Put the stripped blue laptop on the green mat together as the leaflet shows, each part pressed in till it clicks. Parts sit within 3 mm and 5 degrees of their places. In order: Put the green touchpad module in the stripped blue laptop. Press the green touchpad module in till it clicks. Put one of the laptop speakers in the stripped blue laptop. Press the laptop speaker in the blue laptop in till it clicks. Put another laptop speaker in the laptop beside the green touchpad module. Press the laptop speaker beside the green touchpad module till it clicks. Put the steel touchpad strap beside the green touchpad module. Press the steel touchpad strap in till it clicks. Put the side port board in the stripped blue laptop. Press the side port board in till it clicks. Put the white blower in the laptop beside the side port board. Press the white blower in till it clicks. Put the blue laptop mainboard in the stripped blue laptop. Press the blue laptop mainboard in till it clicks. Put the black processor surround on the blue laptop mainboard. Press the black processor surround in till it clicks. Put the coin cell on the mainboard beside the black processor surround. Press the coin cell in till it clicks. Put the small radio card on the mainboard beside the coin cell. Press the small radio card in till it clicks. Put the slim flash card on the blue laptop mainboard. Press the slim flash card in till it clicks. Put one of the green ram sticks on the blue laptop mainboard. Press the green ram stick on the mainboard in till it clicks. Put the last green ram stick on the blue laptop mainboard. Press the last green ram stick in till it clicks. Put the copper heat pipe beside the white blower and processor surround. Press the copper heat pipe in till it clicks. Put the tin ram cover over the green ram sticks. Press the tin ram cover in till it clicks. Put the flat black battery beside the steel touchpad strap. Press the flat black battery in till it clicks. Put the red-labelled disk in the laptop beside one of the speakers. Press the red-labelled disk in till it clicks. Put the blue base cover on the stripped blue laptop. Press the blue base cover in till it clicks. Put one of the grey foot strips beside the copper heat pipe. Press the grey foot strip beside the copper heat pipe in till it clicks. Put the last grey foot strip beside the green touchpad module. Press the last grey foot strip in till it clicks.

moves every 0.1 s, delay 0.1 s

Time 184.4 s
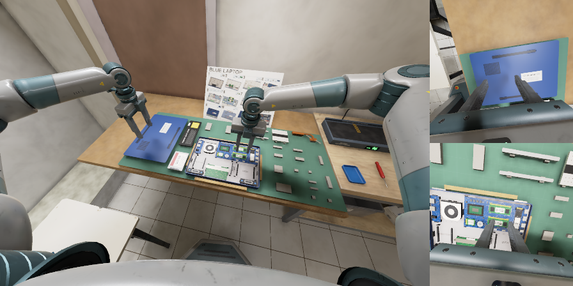C549 R534630354500600500598500478038e609540324 L415620374500600500522500598076e361546309

R560487524500500500514
R563495526500500500500
R564498526500500500521
R565499525
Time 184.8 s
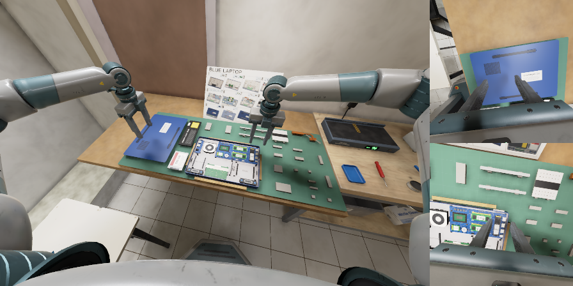C549 R555625363500600500598500479065e623537315 L415620375500600500522500598076e360546309

R565499525500500500513e525505481
R565499525e520503484
R565499526501500499512
R564499525
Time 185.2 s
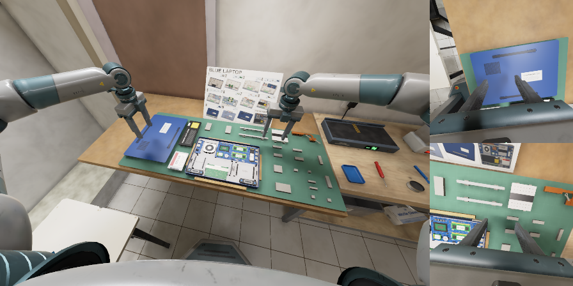C549 R576626372499600500598501479090e631538309 L415620375500600500522500598076e360546309

R564499526501500499513
R564499525
R564500525500500500513
R563501524
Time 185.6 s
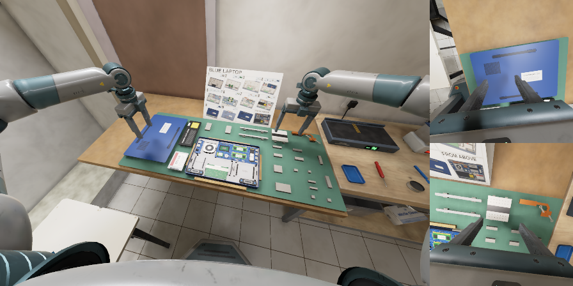C549 R597625380500600500598500479116e635540305 L415620375500600500522500598076e360546309

R560502524501500500505
R555505522501500499500
R548509519e492509508
R535516514
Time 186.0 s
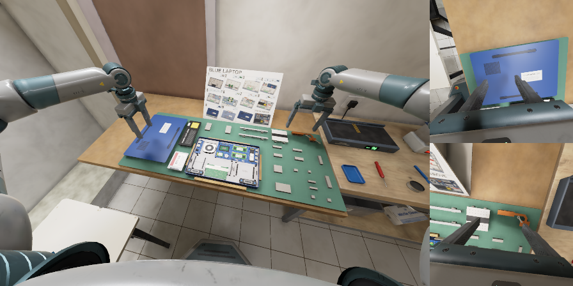C549 R613627387499600500598501479121e635543305 L415620375500600500522500598076e360546309

R523520509
R512521505
R506519501
R502512499
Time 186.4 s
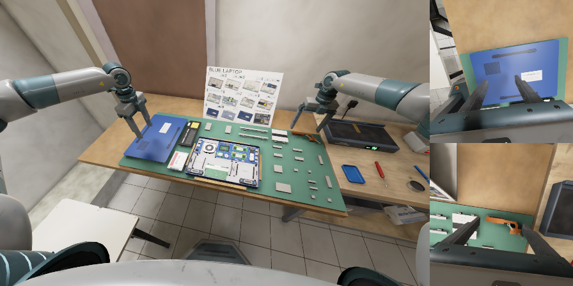C549 R621634390500600500598500479121e633547307 L415620374500600500522500598076e360546309

hold
hold
hold
hold
hold
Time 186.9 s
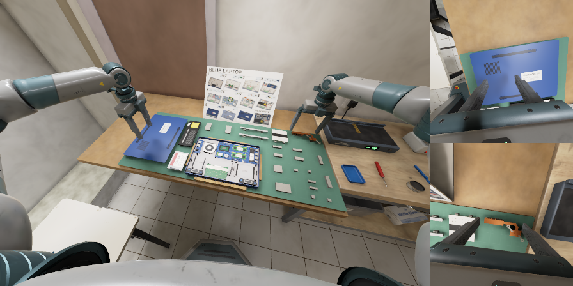C549 R621635390500600500598500479121e633548307 L415620374500600500522500598076e360546309

hold
R499499499
R498499499
hold
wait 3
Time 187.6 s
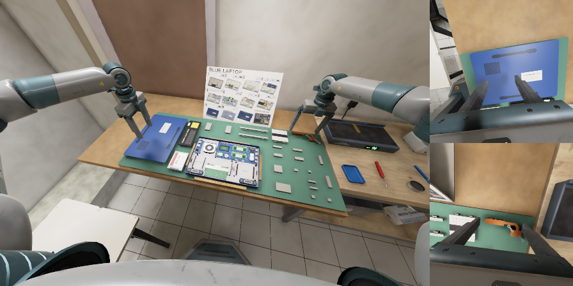C549 R621635390500600500598500479121e633548308 L415620374500600500522500598076e360546309

R501505497
R502510496
R502513496
R501512498
R500507499
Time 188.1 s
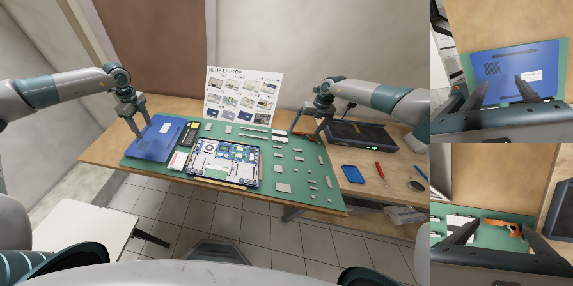C549 R621639390500600500598500479121e633550307 L415620374500600500522500598076e360546309

hold
hold
R500500498500500500485
hold
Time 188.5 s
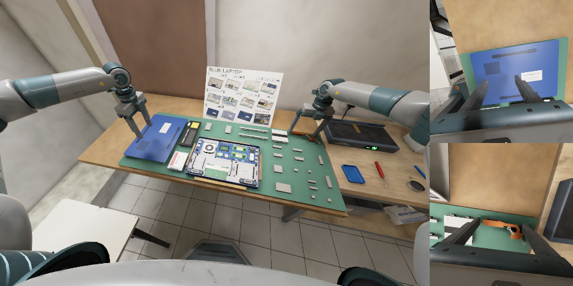C549 R621640390500600500598500479119e633550307 L415620374500600500522500598076e360546309

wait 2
R500498499
R500488499
R498476499
R487465497
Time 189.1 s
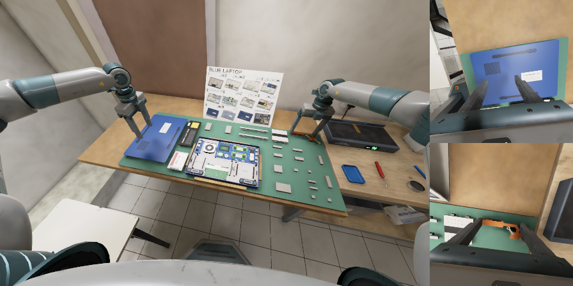C549 R621639390500600500598500479108e633549307 L415620374500600500522500598076e360546309

R473462495
R456469493
R443478491e489485510
R434489490e485489513
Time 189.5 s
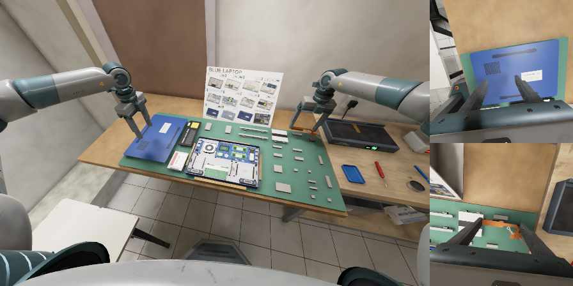C549 R612628389500600500598500479108e633543307 L415620374500600500522500598076e360546310

R430494490e482493515
R430498489e479494517
R430498489
R430499489
